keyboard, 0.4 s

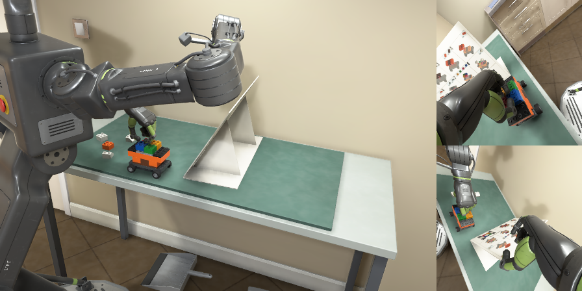R -12 358 1058, 0 100 0, -22 0 97, 25, tips 17 19 107, 16 75 107, 7 43 74, -10 40 66, -22 39 59. L -234 572 1128, 0 100 0, -92 0 38, 4, tips 18 -33 107, 18 -61 108, 7 -44 74, -10 -40 66, -21 -39 59. Base. Camera 693, 2 45 89, 100 -4 0

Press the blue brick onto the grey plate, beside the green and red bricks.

R> x1 L> a2 f13 x4 thumb 0 -4 0 index 0 6 0
